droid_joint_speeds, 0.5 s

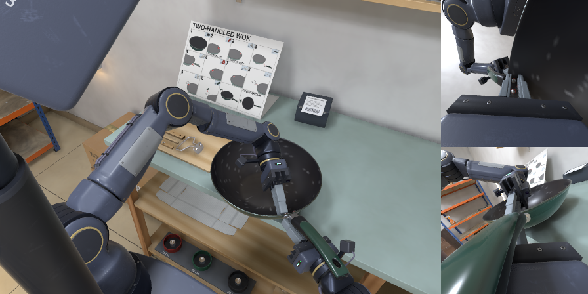R joints 70 66 42 124 67 35 20, 419 -122 68, 53 85 -2, 80 -50 -32, 7. L joints -4 74 19 60 22 89 -30, 438 -93 83, -72 -60 -35, 24 25 -94, 13. Torso joints 526. Base. Camera -63 -209 746, 63 39 -67, 52 -85 0

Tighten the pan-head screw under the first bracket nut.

[0.00, 0.00, 0.00, 0.00, 0.00, 0.00, 0.00, 0.96, -0.09, -0.02, -0.34, 0.08, 0.50, 0.05, 1.83, 0.88, 0.000, 0.000, 0.000, 0.000]
